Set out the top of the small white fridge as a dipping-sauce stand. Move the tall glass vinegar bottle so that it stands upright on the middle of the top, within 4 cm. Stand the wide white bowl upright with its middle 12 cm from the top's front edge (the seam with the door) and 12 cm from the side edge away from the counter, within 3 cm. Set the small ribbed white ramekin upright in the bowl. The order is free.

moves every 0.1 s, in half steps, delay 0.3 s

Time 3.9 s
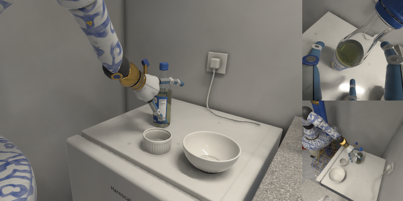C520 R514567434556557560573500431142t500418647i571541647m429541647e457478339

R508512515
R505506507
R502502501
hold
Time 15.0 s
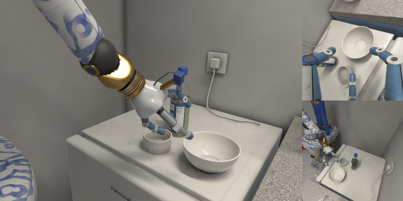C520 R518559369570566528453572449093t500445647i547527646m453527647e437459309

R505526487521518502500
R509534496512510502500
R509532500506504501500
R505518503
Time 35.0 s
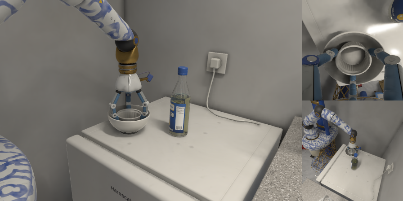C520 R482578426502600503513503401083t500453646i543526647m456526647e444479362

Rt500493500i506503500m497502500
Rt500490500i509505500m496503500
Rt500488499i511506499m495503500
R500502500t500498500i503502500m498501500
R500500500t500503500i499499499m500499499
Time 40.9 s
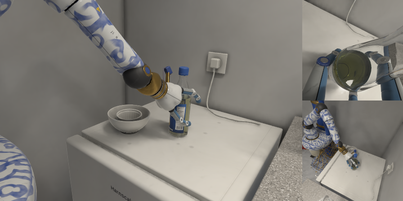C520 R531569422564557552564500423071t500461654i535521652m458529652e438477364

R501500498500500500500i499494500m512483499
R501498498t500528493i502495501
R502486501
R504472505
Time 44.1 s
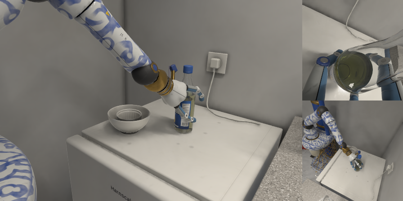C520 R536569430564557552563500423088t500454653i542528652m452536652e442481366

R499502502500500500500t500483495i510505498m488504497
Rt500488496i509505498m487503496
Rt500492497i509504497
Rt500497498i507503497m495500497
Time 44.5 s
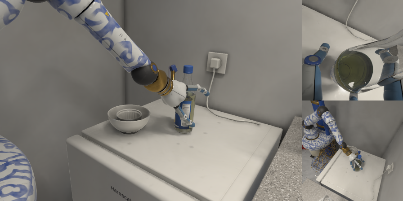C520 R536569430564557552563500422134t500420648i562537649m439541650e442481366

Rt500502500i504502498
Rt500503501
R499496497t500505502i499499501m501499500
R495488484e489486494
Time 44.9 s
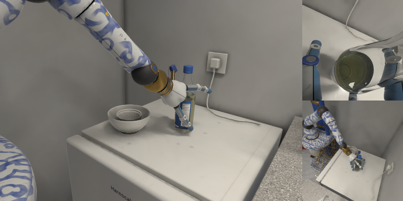C520 R536569430564557552563500422142t500412644i571541646m428542647e442481366

R486478470
R472464455
R458454446
R442440438
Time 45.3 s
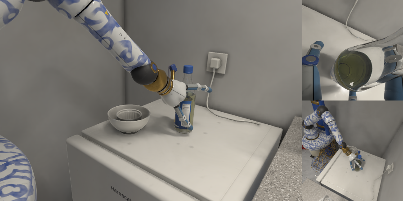C520 R535568428564557552563500422142t500417646i571541647m429541646e440479365

R433430435
R431424438
R436420446
R446420456
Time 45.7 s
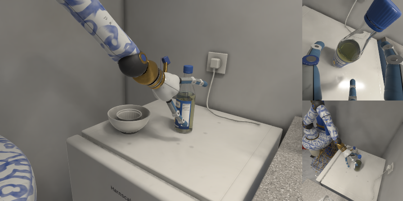C520 R525557416564556552563500422142t500418646i571541647m429541646e430465354

R457426466
R467438473
R473450479
R480462483
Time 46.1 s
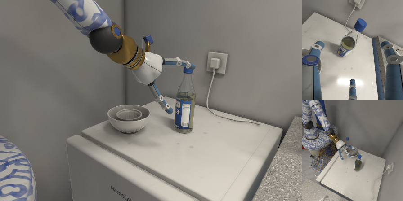C520 R513540405564556552563500422142t500418646i571541647m429541646e417454337

R486472488
R491484495
hold
hold
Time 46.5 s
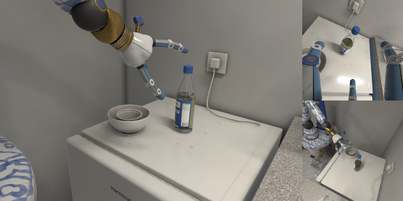C520 R508531400564557552563500422142t500418646i571541647m429541646e411451328

hold
hold
hold
hold
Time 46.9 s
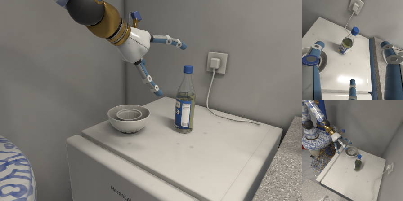C520 R507529400564557552563500422142t500418646i571541647m429541646e411450327

hold
hold
hold
hold
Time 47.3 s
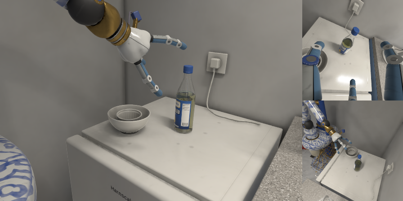C520 R507529400564557552563500422142t500418646i571541647m429541646e411450327

hold
hold
hold
hold
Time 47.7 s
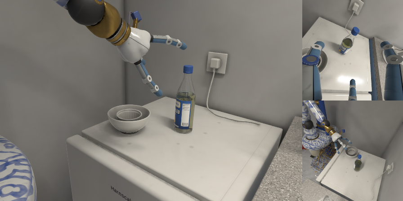C520 R507529400564557552563500422142t500418646i571541647m429541646e411450327

done
